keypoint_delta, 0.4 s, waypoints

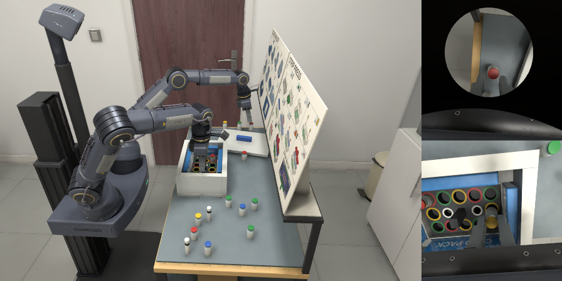R -43 667 897, 0 100 -1, -6 0 -100, 19. L 190 693 1348, 24 97 -2, -6 0 -100, 24. Base. Camera 774, -1 52 85, 100 2 0

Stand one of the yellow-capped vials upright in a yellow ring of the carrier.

R501501498498499482500499519 L500499498 B500500500
